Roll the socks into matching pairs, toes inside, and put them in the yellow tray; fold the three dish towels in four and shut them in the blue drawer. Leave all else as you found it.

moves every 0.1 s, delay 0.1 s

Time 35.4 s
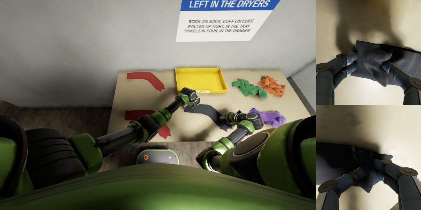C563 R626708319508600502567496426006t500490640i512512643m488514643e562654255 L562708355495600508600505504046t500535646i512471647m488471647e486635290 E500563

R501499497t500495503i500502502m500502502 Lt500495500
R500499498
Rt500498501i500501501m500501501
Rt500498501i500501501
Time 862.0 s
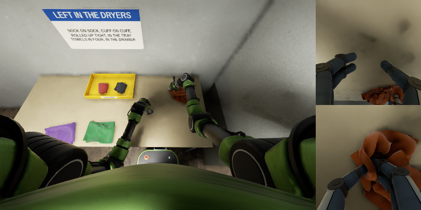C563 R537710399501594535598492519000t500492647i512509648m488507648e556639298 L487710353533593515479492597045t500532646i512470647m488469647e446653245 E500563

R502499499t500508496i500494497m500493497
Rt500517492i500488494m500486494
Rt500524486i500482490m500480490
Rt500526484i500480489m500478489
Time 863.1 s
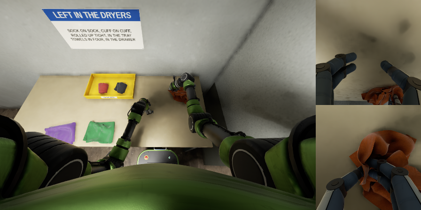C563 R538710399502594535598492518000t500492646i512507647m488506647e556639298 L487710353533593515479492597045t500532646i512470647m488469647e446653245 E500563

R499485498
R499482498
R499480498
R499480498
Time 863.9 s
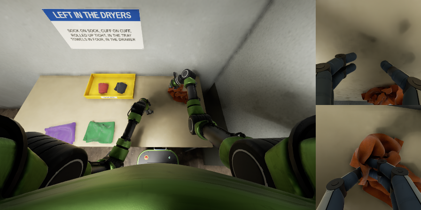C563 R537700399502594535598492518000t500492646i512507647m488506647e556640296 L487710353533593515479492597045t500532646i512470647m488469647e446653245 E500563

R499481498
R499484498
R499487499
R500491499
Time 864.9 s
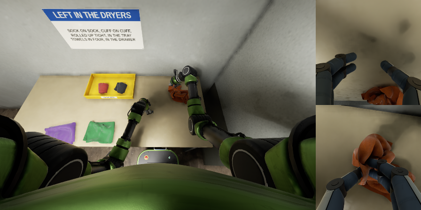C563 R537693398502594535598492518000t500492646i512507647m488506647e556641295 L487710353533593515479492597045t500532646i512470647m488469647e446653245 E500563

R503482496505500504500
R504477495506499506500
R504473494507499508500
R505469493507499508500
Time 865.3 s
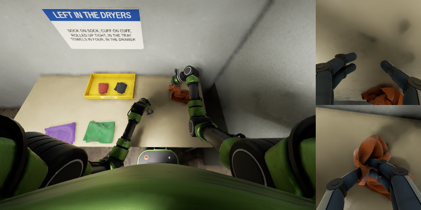C563 R538689397498592539598494518000t500492646i512507647m488506647e557642292 L487710352533593515479492597045t500532646i512470647m488469647e446653245 E500563

R504468492508500509500
R504467492508500509500
R503467492508500509500
R503467491508499509500
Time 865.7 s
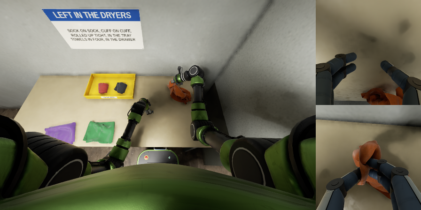C563 R539679396490588546598502518000t500492646i512507647m488506647e559644288 L487710353533593515479492597045t500532646i512470647m488469647e446653245 E500563

R502466491508499508500
R502467491508500508500
R501467491508500508500
R500467491508500509500
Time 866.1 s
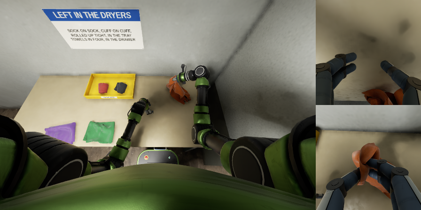C563 R539669394482583553598509520000t500492646i512507647m488506647e560646284 L487710353533593515479492597045t500532646i512470647m488469647e446653245 E500563

R500467490508500509500
R499467490508499509500
R498467490508499508500
R498468490508499508500
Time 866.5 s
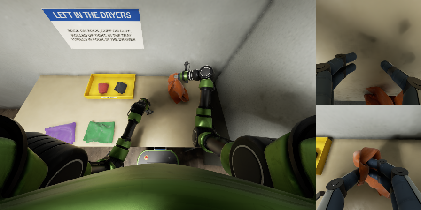C563 R539659391475576560597516521000t500492646i512507647m488506647e561648280 L487710353533593515479492597045t500532646i512470647m488469647e446653245 E500563

R497468490508500508500
R497468489508500508500
R496469489507500508500
R496471490507500508500
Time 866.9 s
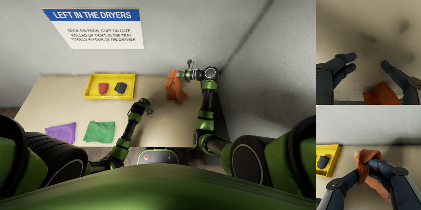C563 R538649389468568566595522523000t500492646i512507647m488506647e561649277 L487710353533593515479492597045t500532646i512470647m488469647e446653245 E500563

R496475491506500507500
R497481493505500505500
R498488495
hold
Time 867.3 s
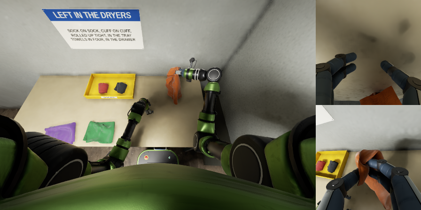C563 R537641386463561570593528524000t500492646i512507647m488506647e562649275 L487710353533593515479492597045t500532646i512470647m488469647e446653245 E500563

R499497498501499501500
hold
hold
hold
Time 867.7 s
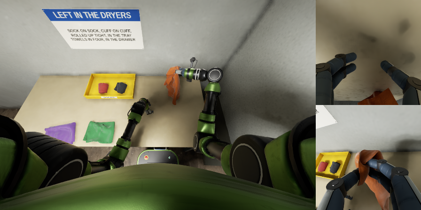C563 R537639386462559571592529525000t500492646i512507647m488506647e562650274 L487710353533593515479492597045t500532646i512470647m488469647e446653245 E500563

hold
R500496499 L500497499
R500489499e500491501 L500490499e500491501
R500480499e500482501 L500481499e500482501
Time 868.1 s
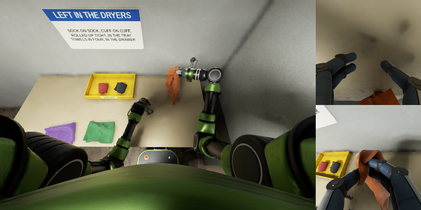C563 R537639386462559571592529525000t500492646i512507647m488506647e562650274 L487710353533593515479492597045t500532646i512470647m488469647e446653245 E500563

R500471499e500474501 L500471499e500474501
R500465498e500470503 L499465499e500471500
R499466498e500470502 L499466499e500471501
R499468498e500470502 L499468499e500471501
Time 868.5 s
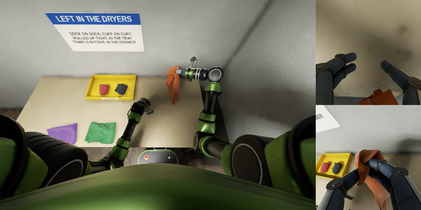C563 R537639386461559571592529526000t500492646i512507647m488506647e562650275 L487710352533593515478492597045t500532646i512470647m488469647e446654244 E500563

R499473499e500471500 L500473499e500471501
R500479499e499474498 L500479499e500473501
hold
hold
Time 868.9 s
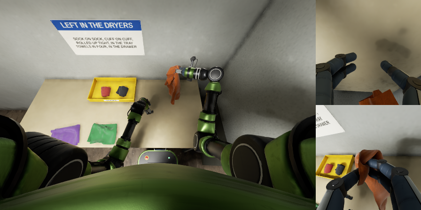C563 R535632384462559571592529526000t500492646i512507647m488506647e561644273 L485704350533593515478492597045t500532646i512470647m488469647e444648242 E500563

hold
hold
hold
hold
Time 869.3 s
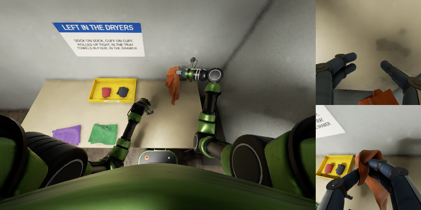C564 R532645379462559571592529525000t500492646i512507647m488506647e557655268 L482716346533593515479492597045t500532646i512470647m488469647e441659239 E500563

hold
hold
hold
hold
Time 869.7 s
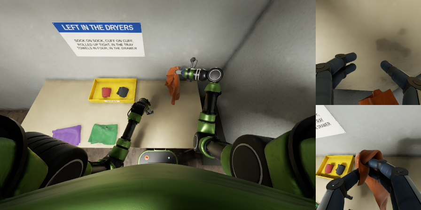C564 R532645379462559571592529525000t500492646i512507647m488506647e557655268 L482716346533593515479492597045t500532646i512470647m488469647e441659239 E500563

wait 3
R499499498 L502499500499498498500t500502500i500497500m500498500
R498499498 L504499500498496495500
R497498497 L507499501497493491500m500498500
R496498497501499500500 L509499502496490488500
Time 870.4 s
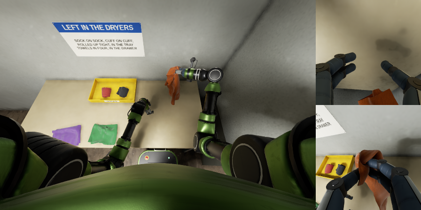C564 R532645379462559571592529525000t500492646i512507647m488506647e557655268 L483716346534593515477493597048t500533646i512468647m488468647e441659239 E500563

R496498496 L510498503494488486500
R495498496501498500500 L511498504493486484500
R495498496 L511497505493485483500
R495497496501498500500 L510498505493485483500
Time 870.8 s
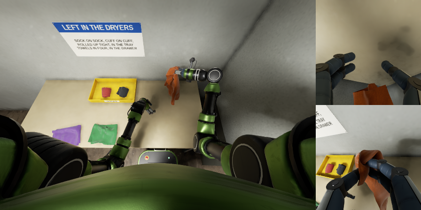C564 R531644379461559571592529526000t500492646i512507647m488506647e557655267 L486716347545588514466502594049t500534646i512467647m488468647e441659240 E500563

R495497496 L509497505493485483500
R495497496502498500500 L509497506493485483500
R495498496 L508496506493485483500
R495498496 L508496507493485484500
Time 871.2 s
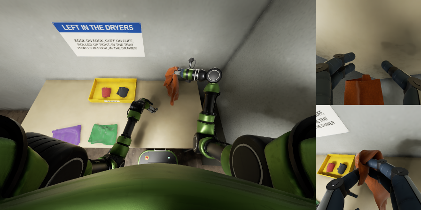C564 R530644378460558571592528528000t500492646i512507647m488506647e556655267 L489715349558580516453517586049t500534646i512467647m488468647e442659242 E500563

R495498495501499500500 L507495508493485484500
R495498495 L507494509493485484500
R495498495501498499500 L506494509493484484500
R495498496 L505494509492484484500
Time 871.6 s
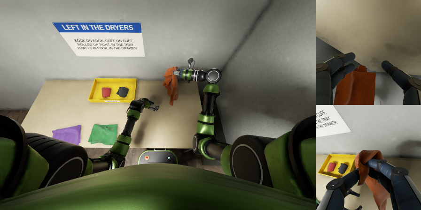C564 R528643377459557571591528530000t500492646i512507647m488506647e556656266 L492713352568570521444532576049t500534646i512467647m488468647e442659244 E500563

R495498496501498500500 L504494510492484484500
R496498496501498500500 L504493511492484484500
R496498496 L502493511492484484500
R496498495501499500500 L501494511492484484500
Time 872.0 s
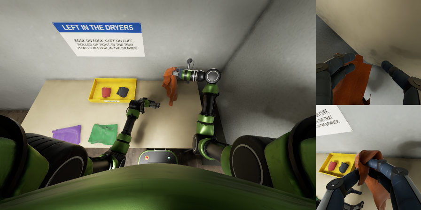C564 R527643376458557571591527532000t500492646i512507647m488506647e556656266 L494711356575560528439548563049t500534646i512467647m488468647e443659246 E500563

R495498495501499500500 L499494511492484485500
R495498495501499500500 L499494512492484485500
R495498496501498500500 L498493513492484485500
R495498496 L497494513492484485500
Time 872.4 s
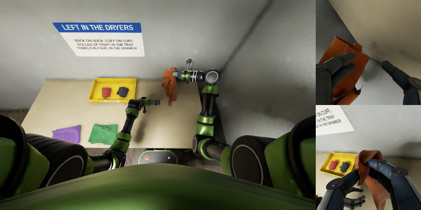C564 R525643375457556571590527533000t500492646i512507647m488506647e555656265 L494709360579550536439563547049t500534646i512467647m488468647e443659247 E500563

R495498496501498500500 L496494513492484485500
R496498496 L496495513492484485500
R496498495501499500500 L496496513492484485500
R496498495501499500500 L496497513491484486500
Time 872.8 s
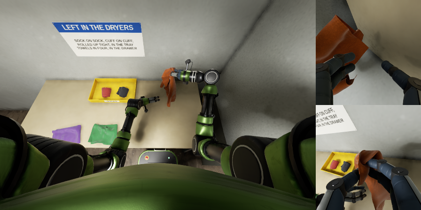C564 R524642374456556570590527535000t500492646i512506647m488506647e555656265 L493707364579540546443577530049t500534646i512467647m488468647e443659249 E500563

R495498495501498500500 L495497513491483486500
R495498496 L494497513491483486500
R495498496501498500500 L492498513491483486500
R495498495 L491498513490484486500
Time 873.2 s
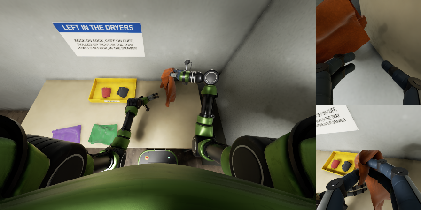C564 R523642373455555570589526537000t500492646i512506647m488506647e555656264 L492707369576533556452587513049t500534646i512467647m488468647e443658251 E500563

R496498495502499500500 L490498513490484486500
R496498495 L489498513490484486500
R496498495502498499500 L489499512491483486500
R495498495 L488499511491483486500
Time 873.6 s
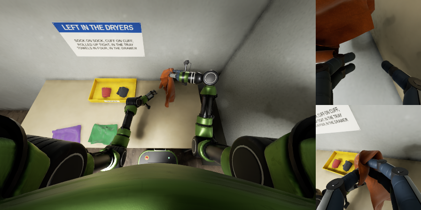C564 R521642372454554570589526538000t500492646i512506647m488506647e555656263 L489706373570529566465594496049t500534646i512467647m488468647e444658253 E500563

R495498495 L488500511490483487500
R495499495501498500500 L488500511490483487500
R496499495 L487501511490483487500
R496499496 L487503510490483487500
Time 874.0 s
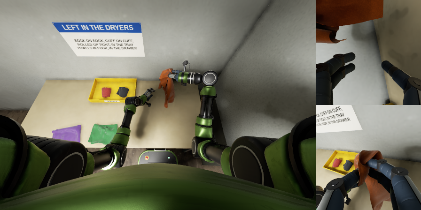C564 R520641371454554570588524540000t500492646i512506647m488506647e554657263 L485706377561527575481596481049t500534646i512467647m488468647e444658255 E500563

R496498496501499500500 L486504509489484487500
R496498495501499500500 L486504509489484487500
R496498495501498500500 L485504508489484487500
R496498495 L485505508489483487500
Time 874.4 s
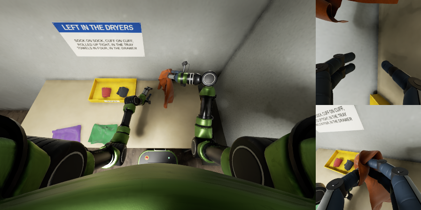C564 R518641370452553570588524541000t500492646i512506647m488506647e554657262 L480708381550528582501594467049t500534646i512467647m488468647e444658257 E500563

R495497495501498500500 L486505506489483487500
R495497495 L486506505489483487500
R495498495501498500500 L486506504489484488500
R496498495 L486507504489484488500
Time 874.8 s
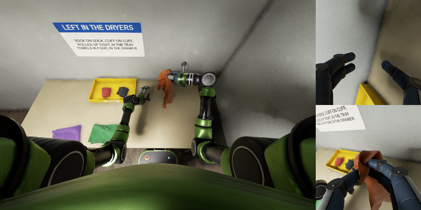C564 R517641369451553570587524543000t500492646i512506647m488506647e554657261 L476709384540532586518589459049t500534646i512467647m488468647e443657258 E500563

R496498495501498500500 L486507503488484488500
R496498495 L486508503488484488500
R496498495501499500500 L486509503488484488500
R496498495501499500500 L487509502489484488500
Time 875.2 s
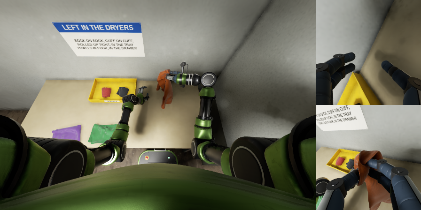C564 R516640367450552569586523545000t500492646i512506647m488506647e554657261 L472712385529538588537580453049t500534646i512467647m488468647e443657260 E500563

R497498496501499500500 L490506501492488491500
hold
hold
hold
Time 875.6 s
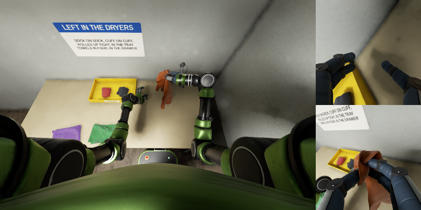C564 R515640366449552569586523546000t500492646i512506647m488506647e554657260 L468714386521544587552571452049t500534646i512467647m488468647e443657261 E500563

L500500499
hold
hold
R499499498 L497502499496495496500
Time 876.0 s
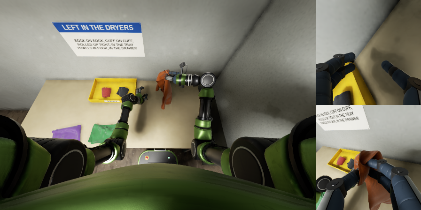C564 R515640366449551569586523546000t500492646i512506647m488506647e554657260 L468715386521545587552570452049t500534646i512467647m488468647e443657262 E500563

R497499497501499500500 L493505499492491493500
R496498495 L490508499489487490500
R496498495501498500500 L488509498488485489500
R496498495501498500500 L489509497487484488500
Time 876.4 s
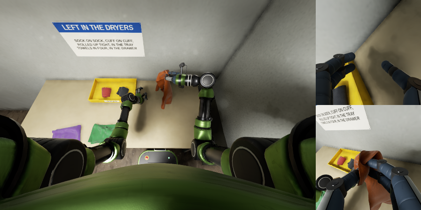C564 R514640366449551569586523547000t500492646i512506647m488506647e554657260 L466717386516550585561562451049t500534646i512467647m488468647e443657263 E500563

R496498495 L489510496487484488500
R496498495501499500500 L490510495487484488500
R496498495501499500500 L490511495487485488500
R496498495502499500500 L491510495486485488500
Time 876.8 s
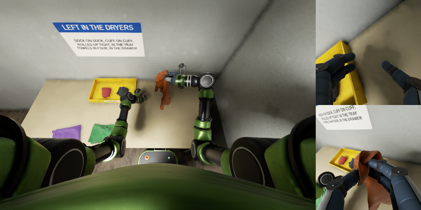C564 R513639365448551569585522548000t500492646i512506647m488506647e553657259 L462720385509560579576547456049t500534646i512467647m488468647e442656264 E500563

R496498495502498500500 L492509495486485488500
R496498495 L494509494486485488500
R496498495501498500500 L494509493486485489500
R496498495 L495509492486485489500
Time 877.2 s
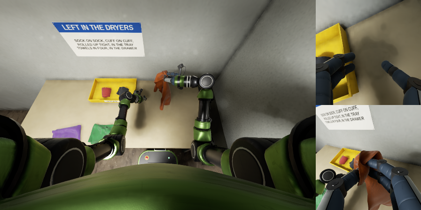C564 R512639364447549569584521550000t500492646i512506647m488506647e553657259 L460723383505570571588530463049t500534646i512467647m488468647e442656266 E500563

R496498494501498500500 L495509491485485489500
R496498494 L496508490485485489500
R496498494501498500500 L496507490485485488500
R496498495 L497507489486485488500
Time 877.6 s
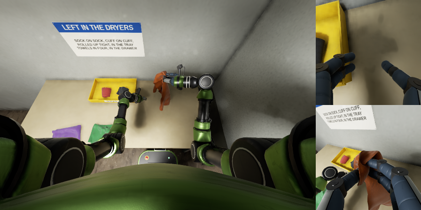C564 R510638362446549568583521551000t500492646i512506647m488506647e553657258 L458727380504580559596514475049t500534646i512467647m488468647e441655268 E500563

R496498495501499500500 L498506489486486488500
R496498495501499500500 L499505488485486489500
R496498495501498500500 L500503489485487489500
R496498495501498500500 L500503488484487489500
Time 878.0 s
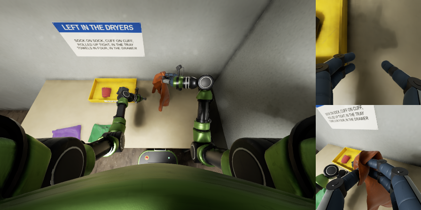C564 R509638361445548568583520553000t500492646i512506647m488506647e553658257 L458729377506588547599499489049t500534646i512467647m488468647e441655270 E500563

R496498494501498500500 L501502488484487488500
R496498494 L502502488484487488500
R496498494501499500500 L503501488484486488500
R496498494501499500500 L503501488484486489500
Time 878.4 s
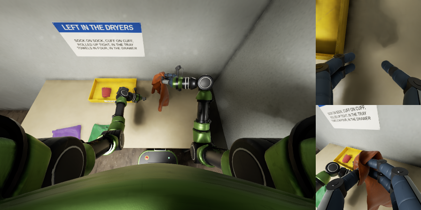C564 R508638360444548567582520554000t500492646i512506647m488506647e553658257 L458730373512594532599486504049t500534646i512467647m488468647e440654272 E500563

R496498495501498500500 L503500488484486489500
R496498495501498500500 L504500488484487489500
R497498495502498500500 L504498488484488488500
R497498495 L505497488484488488500
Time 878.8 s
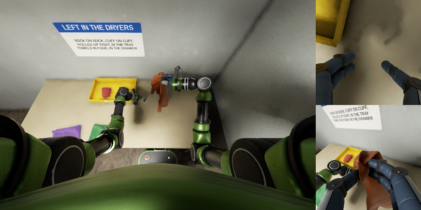C564 R506637358442547567581519556000t500492646i512506647m488506647e553658256 L459730369521597516594476524049t500534646i512467647m488468647e439653274 E500563

R497498494501498500500 L505495488483488488500
R496497494501498500500 L506493489483488489500
R496497494 L507492489483489489500
R496497494501499500500 L507492489483489488500
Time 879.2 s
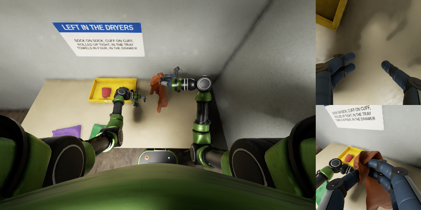C564 R505637357441546566580519558000t500492646i512506647m488506647e553658256 L461729366530595504588471538049t500534646i512467647m488468647e438653275 E500563

R497498495501499500500 L507491489483489488500
R497498495501499500500 L507490490483489488500
R497498494501498500500 L507489491483489488500
R496498494501498500500 L507488491483489488500
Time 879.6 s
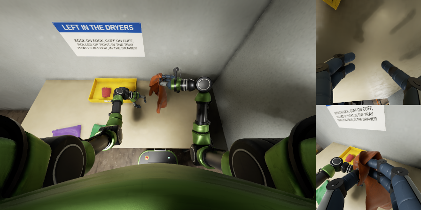C564 R504636356440546566579518559000t500492646i512506647m488506647e552658255 L464726362544589489577469556049t500534646i512467647m488468647e437652278 E500563

R496498494501498500500 L507486491482490488500
R496498494 L507484492482490488500
R497498494501498501500 L507483492482490488500
R497498494 L506482494482490488500
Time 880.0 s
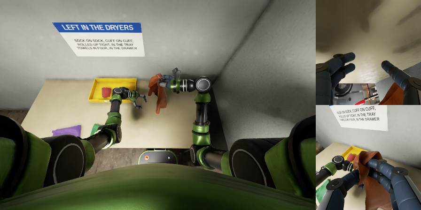C564 R503636354439545565578517560000t500492646i512506647m488506647e552658254 L466722360555581480568471568049t500534646i512467647m488468647e436651279 E500563

R497498494502498500500 L506481494483490488500
R497498494 L505481496482491488500
R496498494 L504481496482491487500
R496498494501499500500 L503480498482492487500
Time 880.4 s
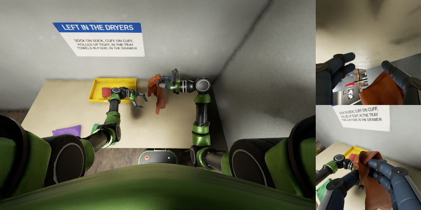C564 R502635353438544565577517562000t500492646i512506647m488506647e552658253 L468716358567569472557477579049t500534646i512467647m488468647e435651280 E500563

R496498495501498500500 L503479498482492487500
R497498495 L503477499482493487500
R497498495501498500500 L503476499482493487500
R498498494 L502476498482493488500
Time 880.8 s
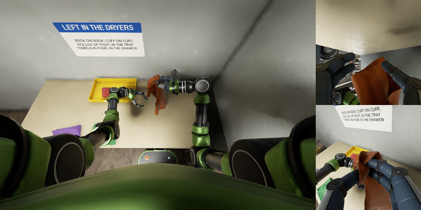C564 R501635352437544564576516563000t500492646i512506647m488506647e552658253 L469710358578552466547487587049t500534646i512467647m488468647e434649283 E500563

R498498494501499500500 L502477499484493489500
R498498495501499500500 L501480499486494491500
R498498496 L501484499489496492500
L500489499493497495500
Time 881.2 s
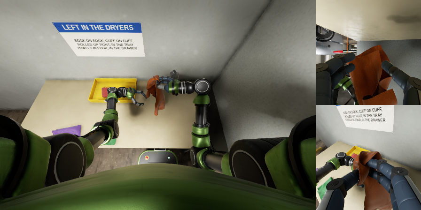C564 R500635350437543564575515564000t500492646i512506647m488506647e552658252 L470703358586537464540497592049t500534646i512467647m488468647e433649284 E500563

L500494499
hold
hold
hold
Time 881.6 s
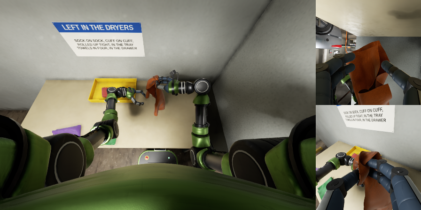C564 R500635350436543564575515564000t500492646i512506647m488506647e552658252 L470701358588532464538500593049t500534646i512467647m488468647e433649284 E500563

hold
hold
L502499498
hold
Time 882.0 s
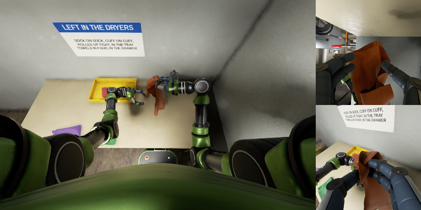C564 R500634350436543564575515564000t500492646i512506647m488506647e552658252 L470701358588532464538500593049t500534646i512467647m488468647e433649284 E500563

hold
L501499499
hold
hold
hold
